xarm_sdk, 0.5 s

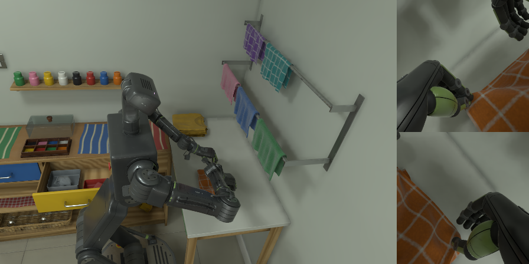R 490 12 223, 4 0 -100, 97 22 4, 23, tips 15 28 124, 21 66 126, 4 66 126, -13 66 122, -28 68 110. L 486 192 221, 40 -16 -90, -85 32 -43, 0, tips 15 -43 124, 23 -47 125, 4 -49 126, -13 -47 122, -27 -49 109. Base. Camera -48 -923 1383, 28 75 -60, 95 -28 10
right.set_servo_cartesian([489.8, 12.2, 223.3, 177.8, 0.3, 102.8])
right.set_gripper_position(201)
right.move_thumb(15.2, 28.1, 123.9)
right.move_index(21.1, 66.1, 125.9)
right.move_middle(4.0, 65.6, 125.6)
right.move_ring(-12.6, 66.5, 121.9)
right.move_little(-28.0, 68.1, 109.5)
left.set_servo_cartesian([486.2, 191.8, 220.6, -154.6, -0.3, -110.8])
left.set_gripper_position(0)
left.move_thumb(15.1, -42.9, 124.4)
left.move_index(23.4, -47.0, 124.6)
left.move_middle(4.1, -48.7, 126.0)
left.move_ring(-12.6, -47.1, 121.9)
left.move_little(-27.3, -48.8, 109.4)
base.move(0.0, 0.0, 0.0)

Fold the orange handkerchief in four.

right.set_servo_cartesian([490.5, 19.4, 203.5, 178.4, 0.3, 102.9])
right.set_gripper_position(200)
right.move_thumb(15.3, 27.8, 124.0)
right.move_index(21.2, 66.0, 125.9)
right.move_middle(3.7, 65.1, 125.8)
right.move_ring(-12.6, 66.4, 121.9)
right.move_little(-27.9, 67.9, 109.5)
left.set_servo_cartesian([487.6, 192.5, 219.5, -152.1, 0.0, -111.3])
left.move_thumb(17.7, -64.7, 114.6)
left.move_index(20.0, -36.6, 120.1)
left.move_middle(4.8, -41.2, 122.3)
left.move_ring(-12.6, -47.6, 121.8)
left.move_little(-27.4, -48.7, 109.4)
base.move(0.0, -0.1, 0.0)
